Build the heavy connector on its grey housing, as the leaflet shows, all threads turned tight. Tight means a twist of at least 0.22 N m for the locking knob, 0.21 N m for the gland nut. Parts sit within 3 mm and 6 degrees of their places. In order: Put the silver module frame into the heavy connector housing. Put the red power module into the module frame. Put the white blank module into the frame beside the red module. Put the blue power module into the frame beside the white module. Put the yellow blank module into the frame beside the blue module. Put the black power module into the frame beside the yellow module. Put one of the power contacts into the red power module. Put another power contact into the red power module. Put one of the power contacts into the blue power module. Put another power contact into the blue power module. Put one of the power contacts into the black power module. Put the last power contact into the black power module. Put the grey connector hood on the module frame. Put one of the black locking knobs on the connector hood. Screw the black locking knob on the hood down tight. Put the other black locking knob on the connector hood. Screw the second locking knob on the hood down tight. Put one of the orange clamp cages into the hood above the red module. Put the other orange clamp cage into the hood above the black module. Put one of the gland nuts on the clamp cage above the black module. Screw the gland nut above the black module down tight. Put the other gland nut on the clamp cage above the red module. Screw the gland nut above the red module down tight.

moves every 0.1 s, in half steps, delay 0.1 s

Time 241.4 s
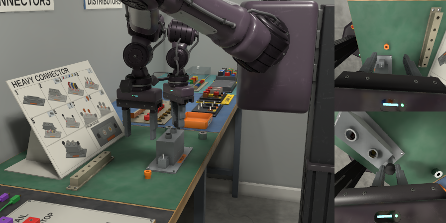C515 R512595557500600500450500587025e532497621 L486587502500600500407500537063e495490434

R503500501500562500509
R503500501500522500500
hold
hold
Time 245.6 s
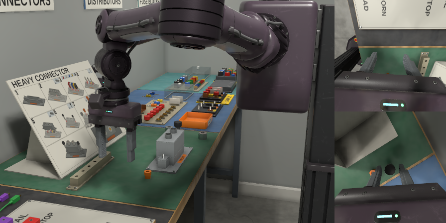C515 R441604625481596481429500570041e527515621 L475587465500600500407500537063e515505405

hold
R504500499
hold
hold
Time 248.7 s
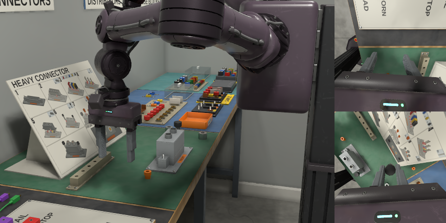C515 R467545578481596481429500571024e549480625 L475587465500600500407500537063e515505405

R556512406e489496489
R555518408e482500486
R553526409497498499500e476502481
R552532412
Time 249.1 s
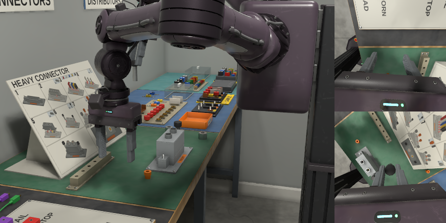C515 R479547557481596481429499570024e547478622 L475587464500600500407500537063e515505405

R553542414
R551548416
R547558422
R544568430
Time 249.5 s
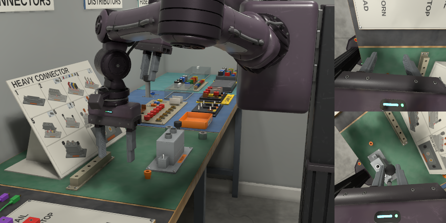C515 R491558535481596481428500570024e537480613 L475587464500600500407500537063e515505405

R538576438
R533582447
R524582463
R517574476
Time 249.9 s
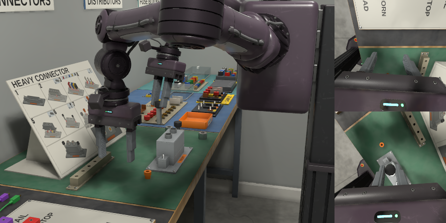C515 R498574523481596481428500570024e528485606 L475587464500600500407500537063e515504405

R511560489
R507546497
R504530500e490514491
R503516501e495504491
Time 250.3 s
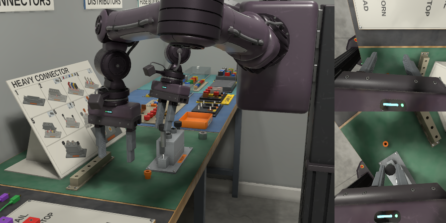C515 R500588519481596480428500570024e522493601 L475587465500600500407500537063e515504405

hold
hold
R503500501
hold
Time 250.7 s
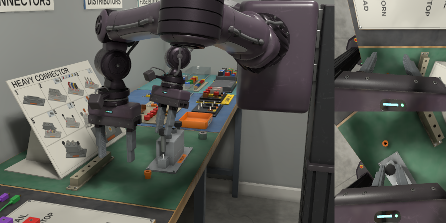C515 R500590519481596480428500570024e521493600 L475587464500600500407500537063e515504405

hold
R503504503501500502500
R503510503503500503500
R503512501
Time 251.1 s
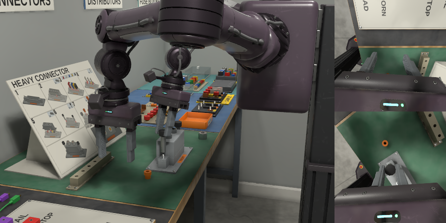C515 R500592519480596481428499570024e521494599 L475587465500600500407500537063e515504405

R503510501
R503506501
R503504501
hold
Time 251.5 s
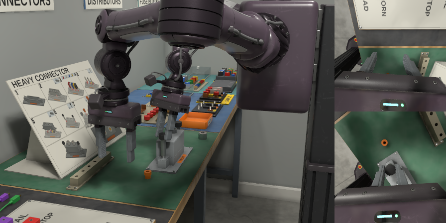C515 R500593519480596482428498570024e520494599 L475587464500600500407500537063e515504405

R503500501
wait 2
R503504501
R503508501500500500510
R503504501500500500508
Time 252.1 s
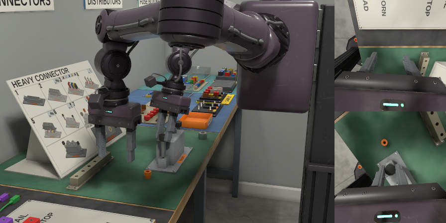C515 R500594519480596482428498570024e520495599 L475587465500600500407500537063e515504405

hold
hold
R503500501
hold
hold
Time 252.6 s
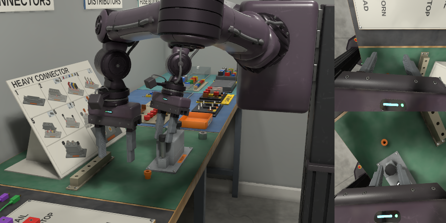C515 R500595519480596482428498570032e519495598 L475587464500600500407500537063e515504405

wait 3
R503498501512464491500
R505498502523428483500e497476454
R503498503531418482500
R503496501531416486500
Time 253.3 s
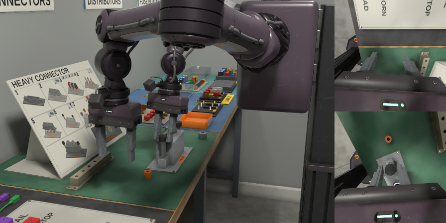C515 R501595520494599489409499541032e519491589 L475587465500600500407500537063e515505405

R504496500519406495500
R503498503506396500500e512468463
R502498506501392502500
R503498503500392500500
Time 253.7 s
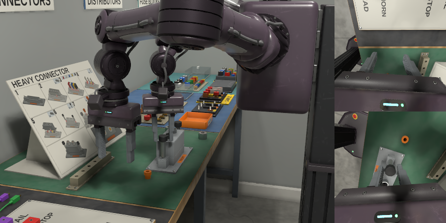C515 R501595519500600500405500468032e521484580 L475587464500600500407500537063e515504405

R503500501500392500500e518470474
R502500499500390500500
R503498501500390500500
R503498501498392501500e519474476
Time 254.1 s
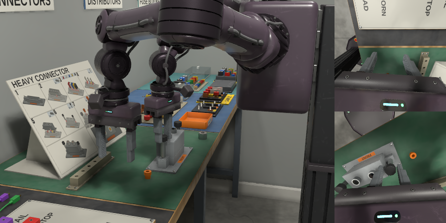C515 R501595520500600501450501413032e524479576 L475587465500600500407500537063e515505405

R503498503498392501500e513482482
R503498503500390500500e506492487
R503500501500390500500e500500494
R501500502500392500500e496504501
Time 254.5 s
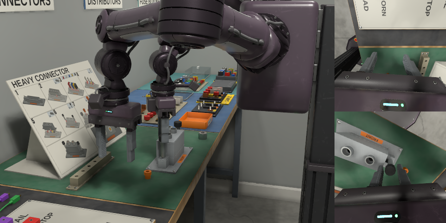C515 R501595520500600500541500409032e527475572 L475587465500600500407500537063e515504405

R503498501500392500500e499502498
R503498501500390500500e499502498
R503498501500390500500e498504501
R503498501500390500500e501500497
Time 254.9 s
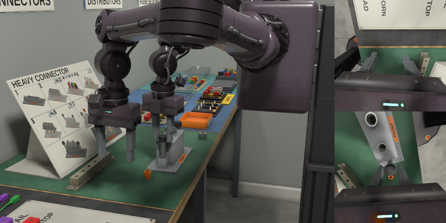C515 R501595520500600501591500459032e527475572 L475587464500600500407500537063e515504405

R503498501500392500500e499500496
R503500501500392500500e496504500
R503500501499390498500e499500496
R503498501500390500500e499502498
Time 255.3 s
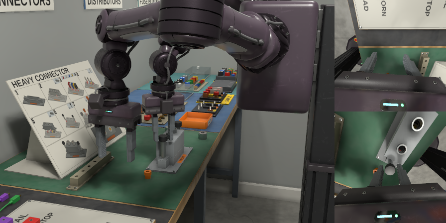C515 R501595519500600500592500540032e527475572 L475587464500600500407500537063e515504405

R503498501500390500500
R503500501500398500468
R503498501500438500500
R504498500500480500500
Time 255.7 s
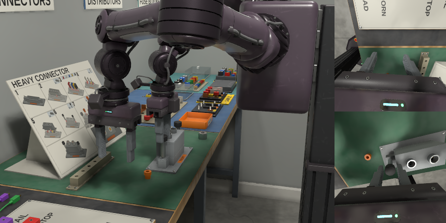C515 R501595519500600500528500596032e530472569 L475587465500600500407500537063e515504405

hold
R501500504500500500500
hold
hold
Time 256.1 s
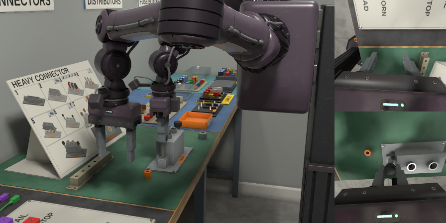C515 R501595519500600500524500597024e530472569 L475587464500600500407500537063e515504405

hold
hold
R501500502500508500500
R501502502500548500500
R501502502500590500500
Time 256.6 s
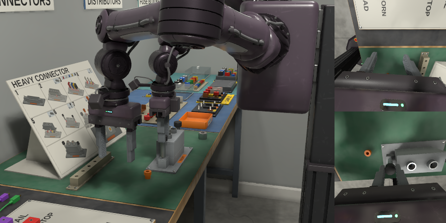C515 R501595519500600500531500595024e530472569 L475587464500600500407500537063e515504405

R501502502500608500500
R501502502500612500500
R501502504501612502500
R503502503501612502500
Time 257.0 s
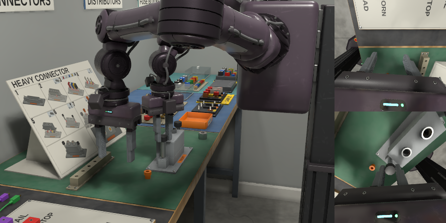C515 R501595519500600500594500534024e524480576 L475587464500600500407500537063e515504405

R503502503500614500500
R503502503500612500500
R503502503500612500500e485530516
R503502503500614500500
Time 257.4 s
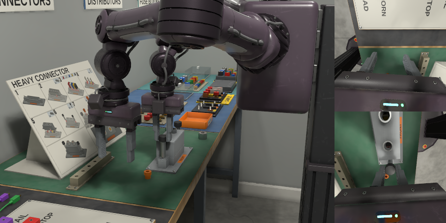C515 R501595519500600500592500462024e521485580 L475587464500600500407500537063e515504405

R503502503500612500500
R505502502500612500500
R505502502500612500500
R505502502500612500500e488532509
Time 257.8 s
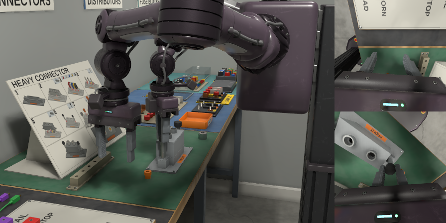C515 R500595519500600500532500405024e518492584 L475587465500600500407500537063e515505405

R505502502500612500500
R505502502500612500500
R504502500500612500500e495514498
R504502500500614500500e498504494
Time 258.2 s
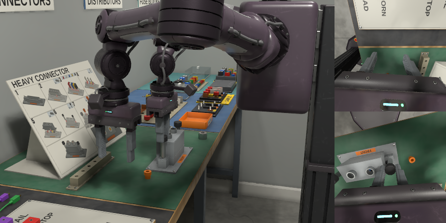C515 R500595520500600500442500419024e516498587 L475587465500600500407500537063e515504405

R504502500500612500500e499500492
R504502500500612500500e497506499
R504502500500612500500e499500496
R504502499500612500500e499502496
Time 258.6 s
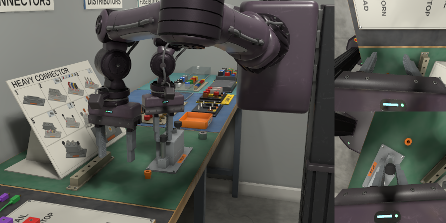C515 R501595520500600500402500480024e515499587 L475587465500600500407500537063e515504405

R504502499500612500500e497506499
R502502499500612500500e497506499
R502502499500612500500
R502502499500606500510e499502498
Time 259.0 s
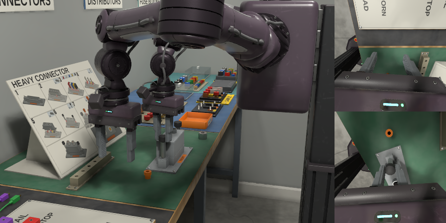C515 R501595520500600501426500568024e515500587 L475587465500600500407500537063e515504405

R502502499498566501509
hold
R502502499500504500500
hold
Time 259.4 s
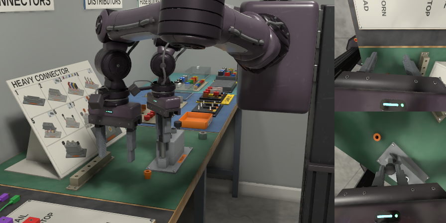C515 R501595520500600500449500586025e515499587 L475587464500600500407500537063e515504405

hold
R503498501
hold
hold
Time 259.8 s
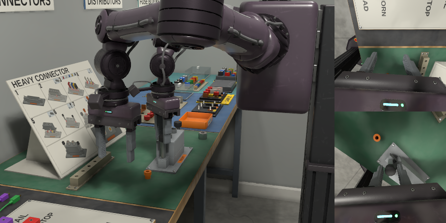C515 R501595519500600500449500586033e515499587 L475587464500600500407500537063e515504405

hold
R503498501500454500500e504482494
R503496501500408500500
R503496501500394500500e510468488
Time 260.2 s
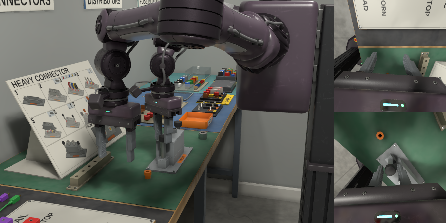C515 R501595520500600500430500571033e516498586 L475587465500600500407500537063e515504405

R503498501500392500500
R503498501498390501500e511468485
R503500503500390500500
R503500503500392500500
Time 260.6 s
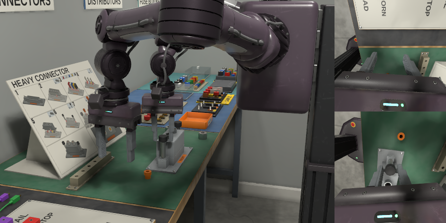C515 R501595519500600500400500497033e518491584 L475587464500600500407500537063e515504405

R503498501500392500500e514470480
R503498501498390501500
R503498501500390500500
R503498501500392500500e518470474
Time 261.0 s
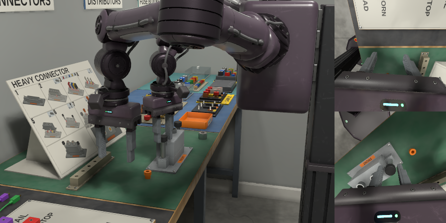C515 R501595520500600500435500424033e521484580 L475587464500600500407500537063e515504405

R503500501500392500500
R503500501498392501500
R503498501498392501500e520474473
R503498501500392500500e515482477
